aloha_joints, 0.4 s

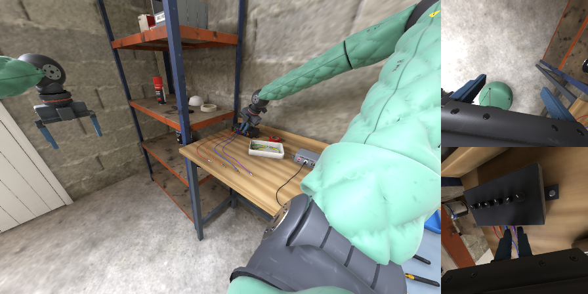R joints 18 131 -45 113 124 -34 85, 520 -782 50, 42 -4 -91, -90 8 -42, 13. L joints 106 14 -89 83 105 -97 70, 793 -119 159, 0 0 -100, 0 -100 0, 110. Torso joints 456. Camera 116 -76 391, 55 -67 -50, -77 -63 0
[1.850, 0.248, -1.548, 1.453, 1.826, -1.687, 1.224, 1.00, 0.307, 2.282, -0.777, 1.964, 2.170, -0.598, 1.488, 0.11, 0.456]

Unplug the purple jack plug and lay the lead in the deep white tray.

[1.850, 0.247, -1.548, 1.452, 1.826, -1.687, 1.224, 1.00, 0.303, 2.275, -0.775, 1.959, 2.167, -0.599, 1.485, 0.11, 0.456]
